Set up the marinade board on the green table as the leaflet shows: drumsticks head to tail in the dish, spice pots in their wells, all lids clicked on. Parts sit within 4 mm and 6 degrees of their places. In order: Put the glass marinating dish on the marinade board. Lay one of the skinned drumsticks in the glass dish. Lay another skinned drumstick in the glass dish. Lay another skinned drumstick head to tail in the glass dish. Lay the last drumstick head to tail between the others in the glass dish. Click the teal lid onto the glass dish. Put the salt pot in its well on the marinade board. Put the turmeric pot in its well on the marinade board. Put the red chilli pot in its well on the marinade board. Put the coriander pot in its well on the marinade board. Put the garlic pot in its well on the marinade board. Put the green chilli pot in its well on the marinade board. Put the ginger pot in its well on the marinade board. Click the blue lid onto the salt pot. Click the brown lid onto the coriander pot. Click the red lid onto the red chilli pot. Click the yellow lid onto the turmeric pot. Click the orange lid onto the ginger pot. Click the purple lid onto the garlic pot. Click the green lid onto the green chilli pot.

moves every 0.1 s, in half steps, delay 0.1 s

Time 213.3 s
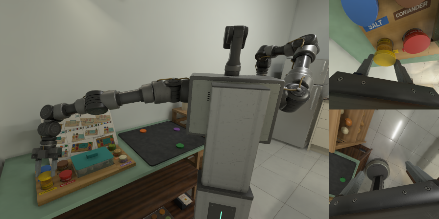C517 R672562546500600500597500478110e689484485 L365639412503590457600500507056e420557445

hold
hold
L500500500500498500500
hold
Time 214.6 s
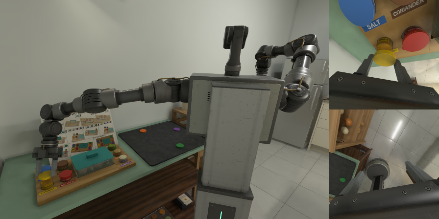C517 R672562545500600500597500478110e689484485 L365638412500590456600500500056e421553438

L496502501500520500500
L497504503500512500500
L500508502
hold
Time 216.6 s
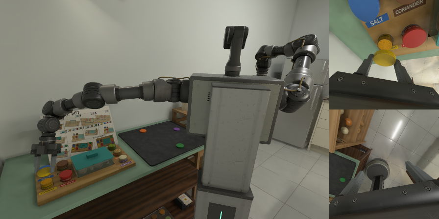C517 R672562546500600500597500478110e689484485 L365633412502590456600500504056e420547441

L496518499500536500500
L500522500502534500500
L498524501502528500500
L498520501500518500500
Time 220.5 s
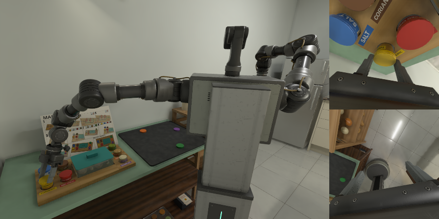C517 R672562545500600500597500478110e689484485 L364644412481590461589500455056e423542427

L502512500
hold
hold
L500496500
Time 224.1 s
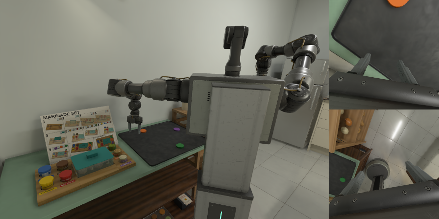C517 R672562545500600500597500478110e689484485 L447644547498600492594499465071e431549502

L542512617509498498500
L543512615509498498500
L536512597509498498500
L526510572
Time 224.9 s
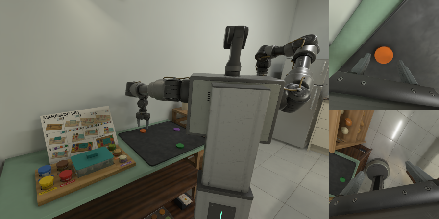C517 R672562546500600500597500478110e689484485 L459648580500600499594500467071e450555525

hold
L498514500
L499528498
L499538498
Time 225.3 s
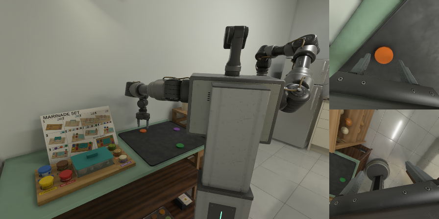C517 R672562545500600500597500478110e689484485 L459648580500600500594500467071e450556525

L499534498
L498530500
L500522500
L500514500
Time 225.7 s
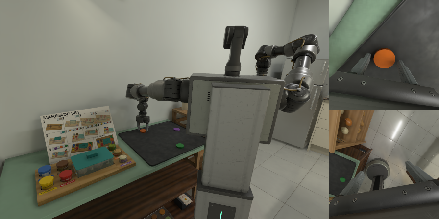C517 R672562545500600500597500478110e689484485 L458655580500600500594500467071e451559526

hold
hold
L500500498500500500473
hold
hold
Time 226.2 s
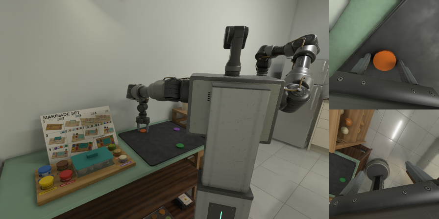C517 R672562545500600500597500478110e689484485 L458657580500600500594500467071e452560526

hold
L500498500
hold
hold
hold
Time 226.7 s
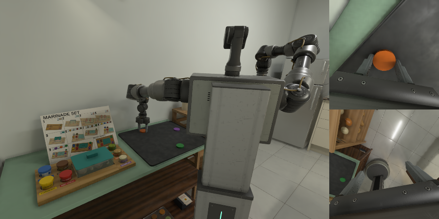C517 R672562545500600500597500478110e689484485 L458657579500600500594500467055e452560526

L499476494
L496454483
L485438451
L474442418
L466454393
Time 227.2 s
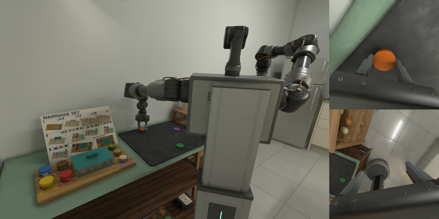C517 R672562546500600500597500478110e689484485 L458652578500600500594500467055e447556522

L464472384
L464486383
L465492381
L465492381
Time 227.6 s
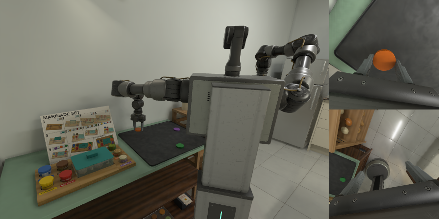C517 R672561545500600500597500478110e689484485 L451644555500600500594500467055e432550503

L463492378
L463492378
L463494380
Re500500502 L464494383e475464391
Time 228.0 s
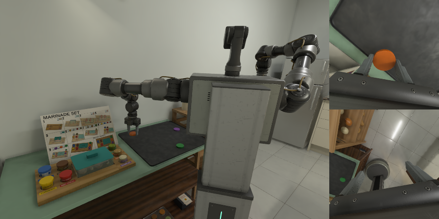C517 R672562545500600500597500478110e689484485 L445642535500600500594500467055e423544483

L463494380e480466386
L465494381
L463494378
L465494381
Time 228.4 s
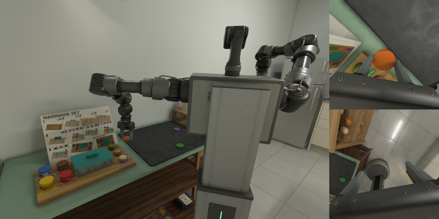C517 R672562546500600500597500478110e689484485 L438641513500600500594500467055e419537463

L466494385e508460397
L471500405e510472414
L478504427e510484432
L487506460e506492466
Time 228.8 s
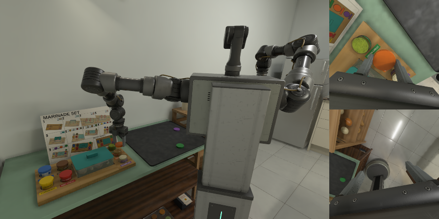C517 R672562545500600500597500478110e689484485 L431640488500600500594500467055e420530443

hold
hold
hold
hold
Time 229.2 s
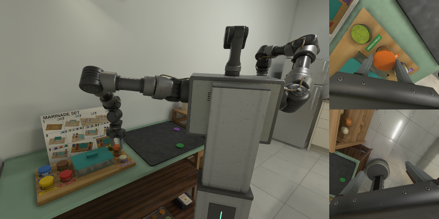C517 R672562545500600500597500478110e689484485 L429641483500600500594500467055e421529439

L500508500
L500518500
L500522502500494500500
L500520502500488500500
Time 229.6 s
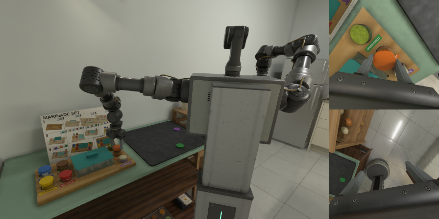C517 R672562545500600500597500478110e689484485 L430643483500600500594500467055e421530440

L500514500502480500500
L500510500502476500500
L500508498500476500500
L500510500500478500500
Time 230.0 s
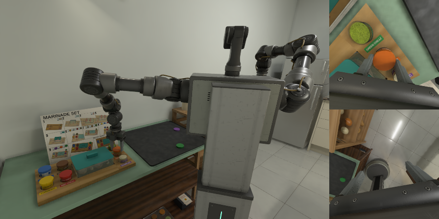C517 R672562545500600500597500478110e689484485 L429645483500600500598500478056e420531441

L500510502500486500500
hold
hold
L500500498500498500500
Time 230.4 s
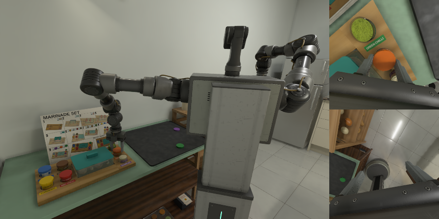C517 R672562545500600500597500478110e689484485 L429647483500600500599500488055e420532442

hold
hold
hold
L500508500
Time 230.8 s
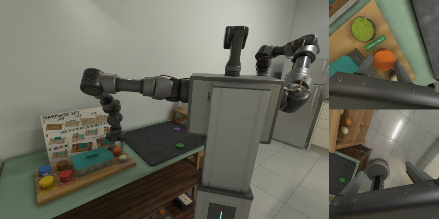C517 R672562545500600500597500478110e689484485 L429647483500600500599500489055e420532442

L500514500
L500520500e498516508
L500526500
L500526500
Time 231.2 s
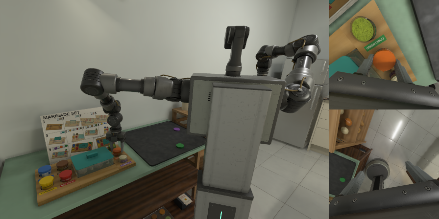C517 R673562545500600500597500478110e689484485 L429647483499600501599501489055e420532442

L500522500
L500506500
L500490500
L500486500
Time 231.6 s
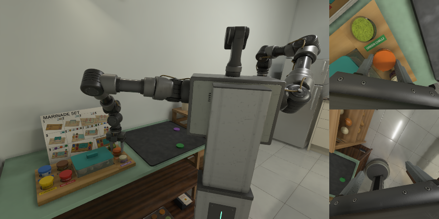C517 R673562545500600500597500478110e689485485 L429647483500600501599500489055e420532442

L502486500
hold
hold
hold
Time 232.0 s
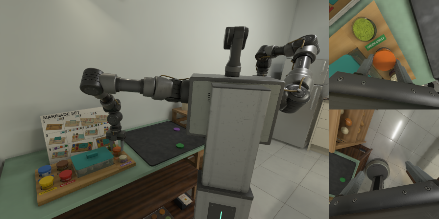C517 R673561545500600500597500478110e689485485 L429645483500600500599500489055e420531441

hold
L500508500
L500514500500500500511
L502512499
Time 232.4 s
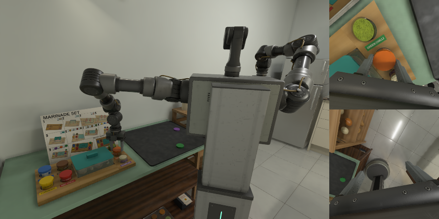C517 R672561545500600500597500478110e689485485 L429646483500600500599500489055e420531441

L500506500
hold
L498496500
L500470500
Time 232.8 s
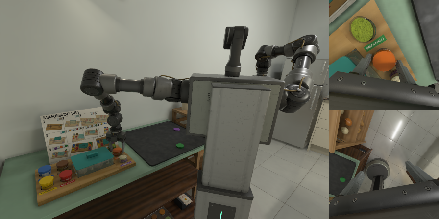C517 R672562545500600500597500478110e689485485 L429648483500600500599500489066e420532443

L507444506e506480477
L533448533e500494502
L565472565500502500505e491512555
L584496588500502500500e487528598
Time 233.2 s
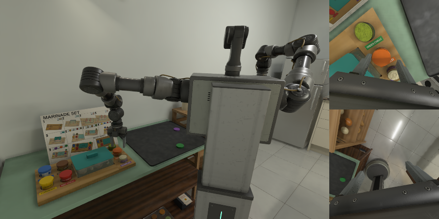C517 R672561545500600500597500478110e689484485 L433639486500600500599500489066e421530440

L588506595e491538615
L586508595
L587508591
L588506589
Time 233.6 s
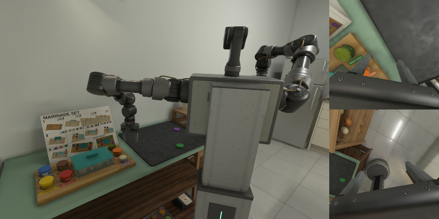C517 R672562546500600500597500478110e689485485 L447640502500600500599500488071e419536460

L588508589
L587508591
L587508591
L587508591500502500500e551530621
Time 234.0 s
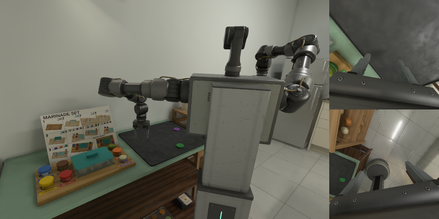C517 R672562545500600500597500478110e689484485 L466641521500600500599500488071e423545484

L587508591e562526620
L587506591
L590508589
L588508589e576518596
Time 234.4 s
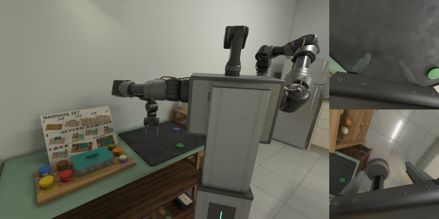C517 R672562545500600500597500478110e689484485 L480643537500600500599500487071e434551507

L585508590e583504594
L585508590e584500586
L587506591e595498584
L588508589e599494577
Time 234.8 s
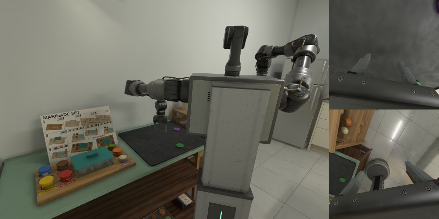C517 R672562545500600500597500478110e689484485 L499645556500600499599500487071e450553525

L589506591502502500500e603498570
L585506590e603502559
L586508588e607506552
L585508590
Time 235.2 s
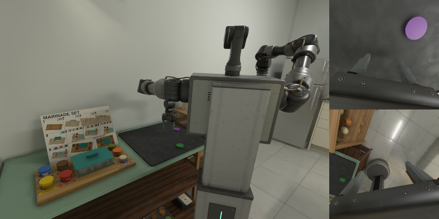C517 R672562545500600500597500478110e689484485 L515646574500600500599500487071e469553539

L584508586
L573506575
L554504556
L528502531
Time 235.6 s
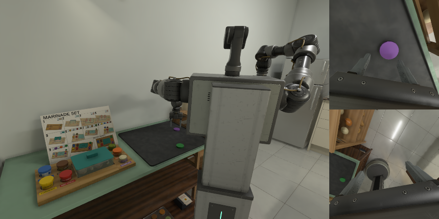C517 R673562546500600500597500478110e689484485 L531648589500600500599500486071e492554547

hold
hold
L498500500
hold
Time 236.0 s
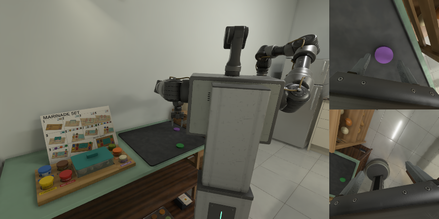C517 R672562545500600500597500478110e689484485 L533648592500600500599500486071e498555549

L500508500
L498522500500502498500
L496534499
L496536499
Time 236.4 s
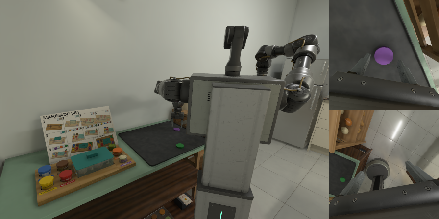C517 R673562545500600500597500478110e689484485 L533650592500600500599500486071e498556549

L500532498
L500526500
L500520500
hold
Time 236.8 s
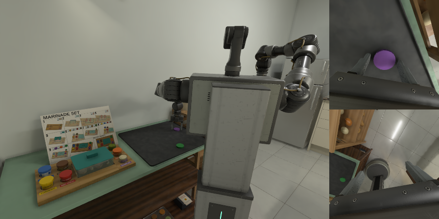C517 R672562545500600500597500478110e689484485 L532656592501600500599499486071e499560548

hold
hold
L500498500500500500473
hold
hold
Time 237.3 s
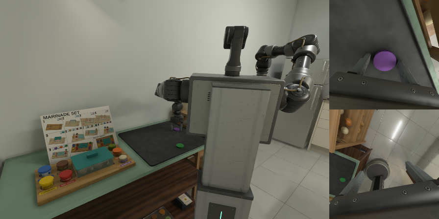C517 R672562545500600500597500478110e689484485 L532657592501600500599499486071e500561548

hold
hold
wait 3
L497478495
L487456485
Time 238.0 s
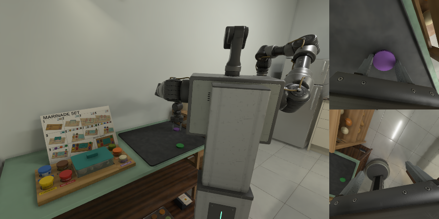C517 R672562545500600500597500478110e689484485 L532657592501600500599499486055e500560548

L466440463
L443444437
L426458421
L420474413
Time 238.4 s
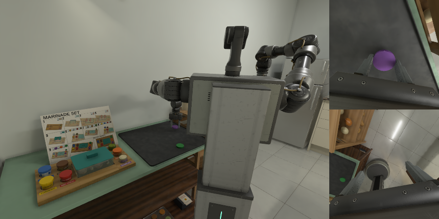C517 R673562546500600500597500478110e689484485 L527648586500600501599500486055e487555546

L418486411
L419490409e399488449
L421494409e406490445
L419496409e410490439
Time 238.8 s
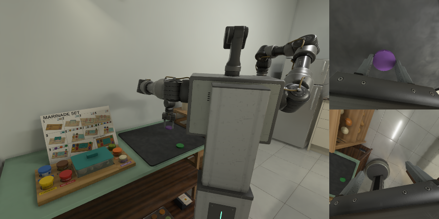C517 R672562545500600500597500478110e689484485 L512644569501600501599499486055e466552537

L419498409
L421498407
L422496405
L424496404
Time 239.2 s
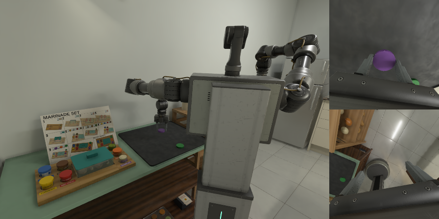C517 R672562545500600500597500478110e689484485 L499643554501600501599499486055e448550524

L428496405
L429496403
L429496401
L431496401
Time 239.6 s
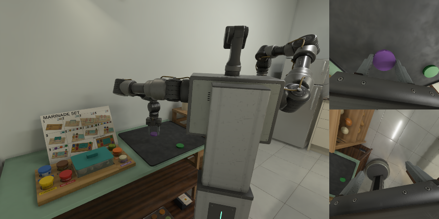C517 R672562545500600500597500478110e689484485 L483642534501600501599499486055e434549507

L433496400
L435496400
L436496396
Re500500500 L440494397e469472373
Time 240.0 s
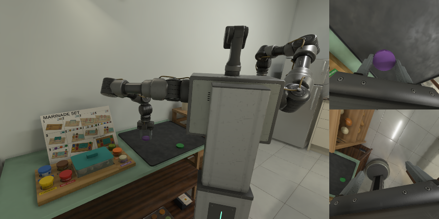C517 R672562545500600500597500478110e689484485 L470642514501600500599499486055e423545486

L440494397e475472364
L441496395e484472359
L441496395e497466357
L441496393e508462354
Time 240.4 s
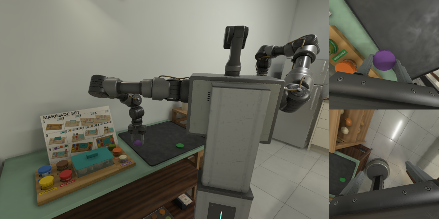C517 R672562545500600500597500478110e689484485 L458641495501600500599499486055e419540460

L443496396e519468359
L444498400e529472363
L454502417e529482394
L465506438e525486422
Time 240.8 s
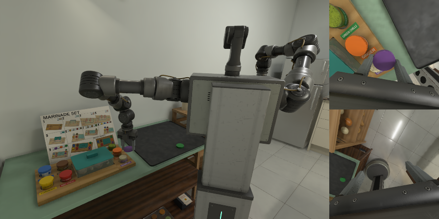C517 R672562545500600500597500478110e689484485 L447640475501600500599499486055e422533433

L481506467e514494458
hold
L498500500
hold
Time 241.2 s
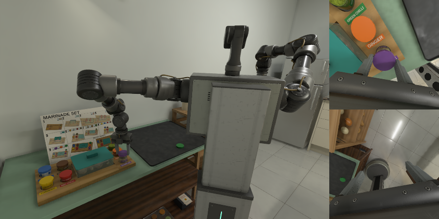C517 R672562545500600500597500478110e689484485 L443641466501600500599499486055e425532422

hold
L498508500500500502500
L498518501
L498522501500506502500
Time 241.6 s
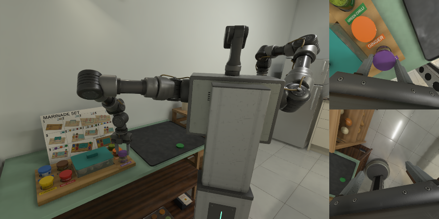C517 R672562545500600500597500478110e689484485 L443641466500600500599500486055e425532422

L500518502500512500500
L500512500500520500500
L500508500500522500500
L500508498500524500500
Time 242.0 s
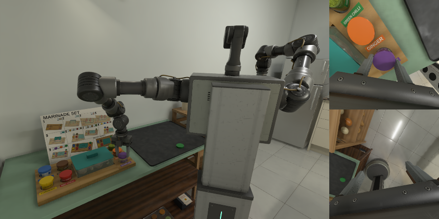C517 R672562546500600500597500478110e689484485 L442645467500600500598500479055e424534424

L500510500500522500500
L500508500500516500500
hold
hold
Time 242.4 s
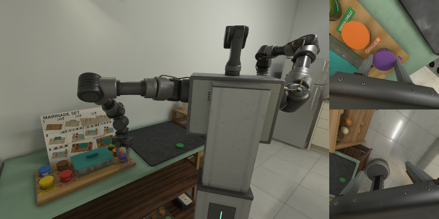C517 R672562545500600500597500478110e689484485 L442647467500600500594500465055e424535425

hold
L500506500e501508496
L500512500e500514498
L500520500
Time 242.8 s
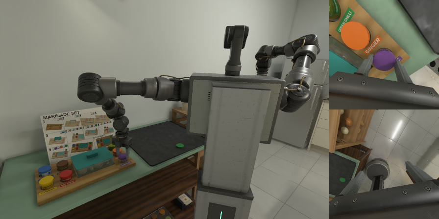C517 R672562545500600500597500478110e689484485 L442647466500600500593500464055e424535425

L500526500
L500526500
L498522500
L498506500
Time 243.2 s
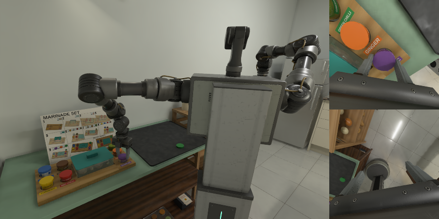C517 R673562545500600500597500478110e689485485 L442647466499600500593501464055e424536425

L498488500
L500486500
hold
L502494500
